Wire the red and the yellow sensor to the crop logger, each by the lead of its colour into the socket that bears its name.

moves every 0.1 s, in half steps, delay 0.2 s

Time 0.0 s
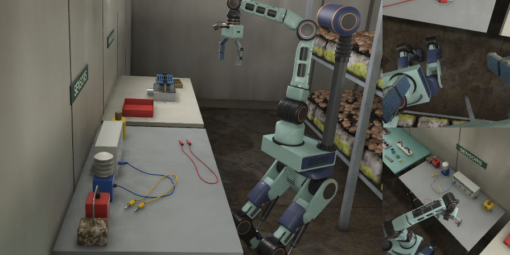C519 R551599778500600500452500587138e632554753

hold
B503502497
B509507488
B518513477
B527519466
B535524457
B541528450
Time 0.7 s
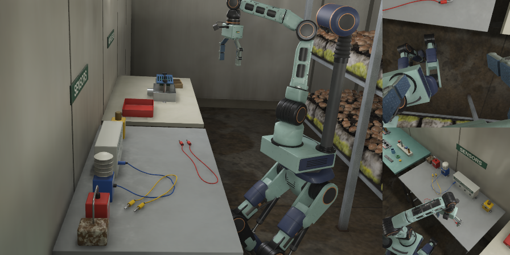C519 R550599775500600500457500590138e629554745

B545530445
B547531442
B546530443
B544529446
B539526451
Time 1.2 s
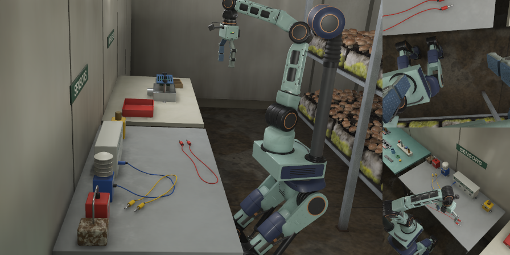C519 R544599765500600500477500597138e616554720

B533522458
B526518467
B517512478
B508506490
hold
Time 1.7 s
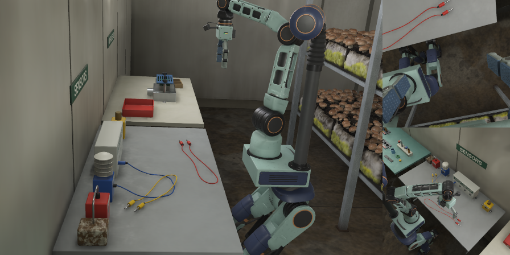C519 R539599759500600500492500600138e603554704

hold
hold
hold
R494504489500498500497
R490512477501496502490
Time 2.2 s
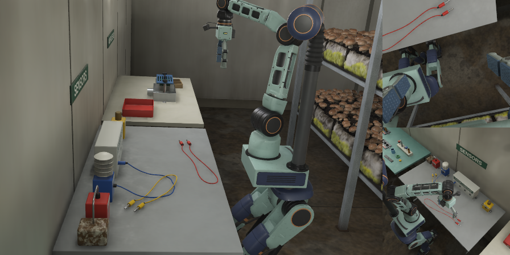C519 R539599760500600500492500600138e603554704

R482520461500492503500
R475528443500488503486
R464538426500486503500
R461542416498484504486
R457544411497482505500
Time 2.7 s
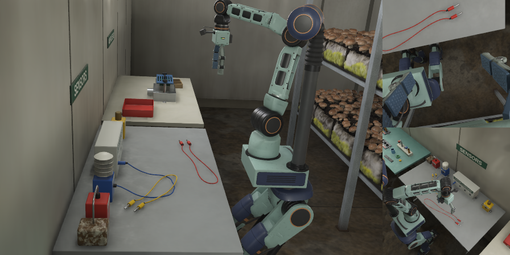C519 R533606747498600500483499599118e609555705

R456544410497480505486
R458546408497480505500
R459546410497482505485
R457544411497482505500
R457544411497482505485e484496505
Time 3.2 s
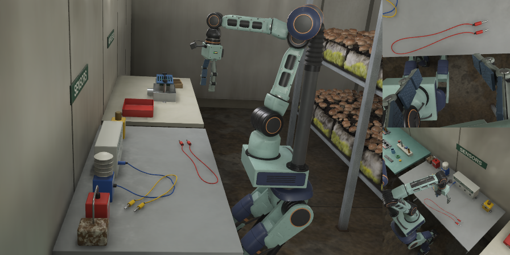C519 R522619722495600498466500594093e612556705

R456544410497482505500e478496505
R457544411497482505486
R456546410497482505500
R457546411497482505486
R457544411497482505500
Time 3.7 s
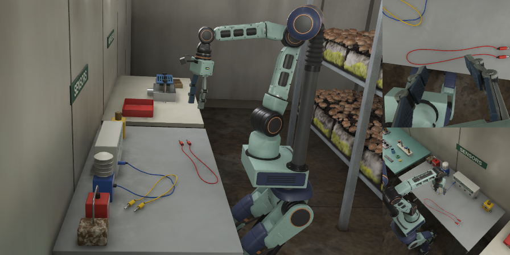C519 R510631697491600495451500587069e604554704

R456544410497482505486
R456544410495482504500
R456544410495482504486
R456544410495482507500
R457544411495482507485
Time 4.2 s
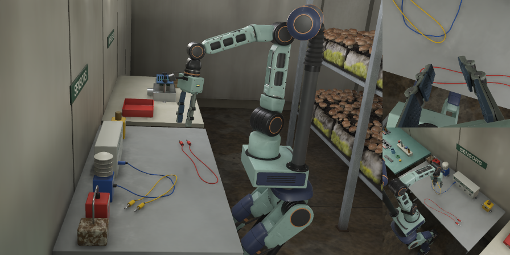C519 R499644672490599491437500577043e589552696

R457544411495482504500
R455544411495482504495
R453544409494480505500
R456544410494480505500
R455544411495482504500
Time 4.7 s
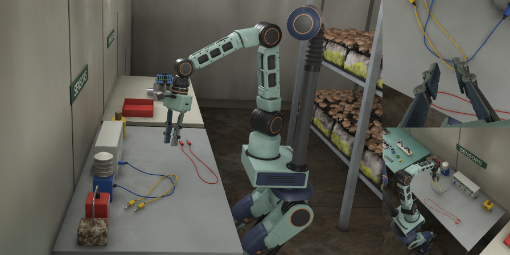C519 R487656647489598486424500565028e572553682

R455544411497482505500
R456546410494482505500
R456546410494482505500
R456544412495482504500e444538442
R458542418495484504500
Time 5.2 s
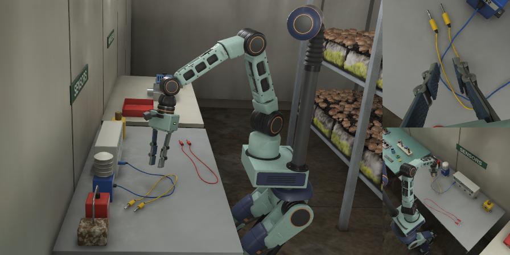C519 R476669623489597480414500551028e556560667

R465534433495486504500
R473526450495490504500
R481516469497494502500
R489508483
R495502494
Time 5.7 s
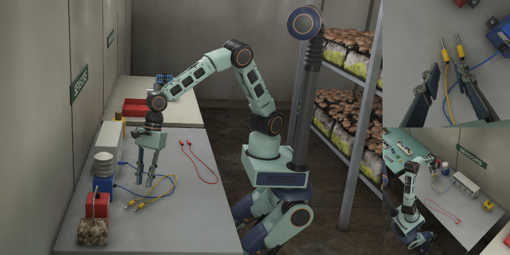C519 R468678606490597477409500541028e545569657

hold
hold
R499518498
R500538497
R502556496
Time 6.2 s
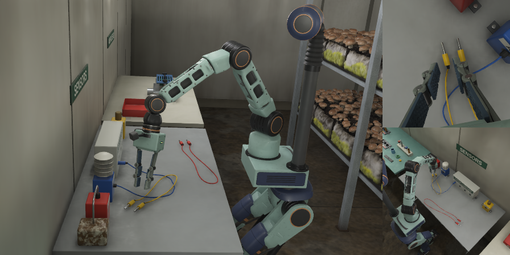C519 R468680605489597476409500541028e544570656

R502564496
R502558499
R500542500
R500528500
R500520500
